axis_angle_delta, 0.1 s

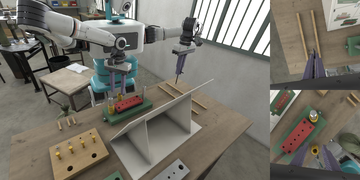R 273 -77 99, 4 -5 -100, -76 -65 0, 48. L 330 287 168, 0 0 -100, 9 -100 0, 4. Base. Camera 854 -283 539, -72 39 -58, 45 89 4

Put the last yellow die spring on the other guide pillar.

right position: -2.2 1.8 -1.7; rotation: 0.82 0.57 -0.01 3.3
left position: 0.0 0.0 0.0; gripper: 0.0
base: 0.0 0.0 0.0
